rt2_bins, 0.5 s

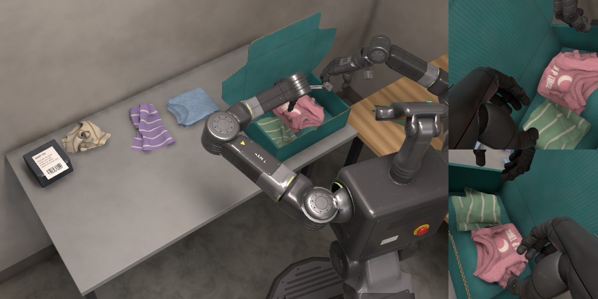R 519 -117 203, 0 0 -100, 57 82 0, 34, tips 15 23 125, 21 71 126, 4 71 125, -13 72 121, -27 74 110. L 501 64 203, 0 0 -100, -96 29 0, 34, tips 15 -22 124, 21 -71 125, 4 -71 126, -13 -71 122, -27 -73 110. Base. Camera -556 727 1560, 55 -23 -80, -34 -94 3

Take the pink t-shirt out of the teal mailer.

0 128 130 128 127 128 128 165 128 128 128 128 128 128 128 128 128 128 128 128 128 128 128 128 130 128 127 128 128 166 128 128 128 128 128 128 128 128 128 128 128 128 128 128 128 130 118 128
